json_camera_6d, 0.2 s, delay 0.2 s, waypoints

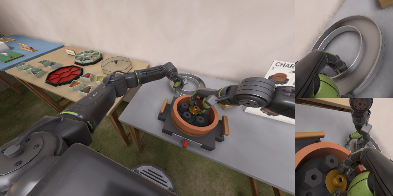R 237 44 470, -1 67 74, -25 -72 65, 32, tips 15 23 124, 24 70 125, 6 70 125, -10 40 63, -21 39 58. L 218 -65 711, 3 65 76, -80 47 -37, 42, tips 15 -17 124, 24 -74 125, 7 -74 125, -10 -42 56, -22 -41 52. Base. Head 23 48. Camera 514, 0 -67 -75
{"right": {"position": [0.237, 0.044, 0.470], "rotation": [-0.968, 0.178, -0.178, -0.251, -0.718, 0.649], "gripper": 0.032, "thumb": [0.015, 0.023, 0.124], "index": [0.024, 0.070, 0.125], "middle": [0.006, 0.070, 0.125], "ring": [-0.010, 0.040, 0.063], "little": [-0.021, 0.039, 0.058]}, "left": {"position": [0.218, -0.065, 0.711], "rotation": [0.597, 0.599, -0.533, -0.802, 0.468, -0.372], "gripper": 0.042, "thumb": [0.015, -0.017, 0.124], "index": [0.024, -0.074, 0.125], "middle": [0.007, -0.074, 0.125], "ring": [-0.010, -0.042, 0.056], "little": [-0.022, -0.041, 0.052]}, "base": [0.000, 0.000, 0.000], "head": [0.397, 0.839]}

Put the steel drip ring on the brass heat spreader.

{"right": {"position": [0.237, 0.039, 0.464], "rotation": [-0.968, 0.179, -0.176, -0.251, -0.723, 0.644], "gripper": 0.033, "thumb": [0.015, 0.023, 0.124], "index": [0.024, 0.071, 0.125], "middle": [0.006, 0.070, 0.125], "ring": [-0.010, 0.040, 0.066], "little": [-0.021, 0.039, 0.059]}, "left": {"position": [0.218, -0.085, 0.688], "rotation": [0.596, 0.603, -0.530, -0.803, 0.469, -0.368], "gripper": 0.027, "thumb": [0.020, -0.064, 0.106], "index": [0.021, -0.048, 0.117], "middle": [0.005, -0.050, 0.116], "ring": [-0.010, -0.041, 0.057], "little": [-0.021, -0.040, 0.053]}, "base": [0.000, 0.000, 0.000], "head": [0.395, 0.839]}
